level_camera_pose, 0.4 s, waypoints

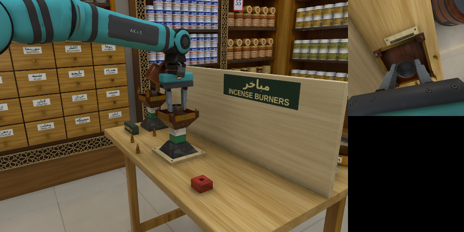R 4 217 882, 0 100 0, -91 0 -41, 43. Camera 395, -1 27 96, 100 3 0
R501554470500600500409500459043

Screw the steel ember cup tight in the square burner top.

R501554471500600500410500543033
